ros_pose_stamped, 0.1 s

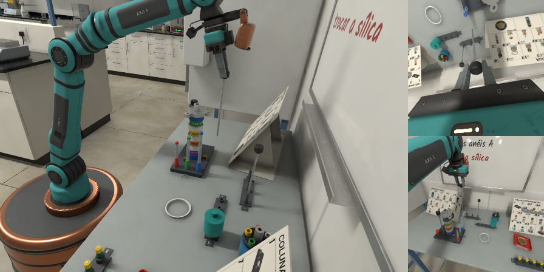R 795 -90 404, 31 -4 -95, 11 99 0, 26. Camera 855 -831 588, -12 87 -49, 98 18 7
pose: {position: {x: 0.7946, y: -0.0904, z: 0.4036}, orientation: {x: 0.056, y: 0.986, z: -0.009, w: 0.156}}
gripper: {position: 0.0264}

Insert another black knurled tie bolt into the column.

pose: {position: {x: 0.7478, y: -0.0702, z: 0.4395}, orientation: {x: 0.048, y: 0.987, z: -0.008, w: 0.156}}
gripper: {position: 0.0185}
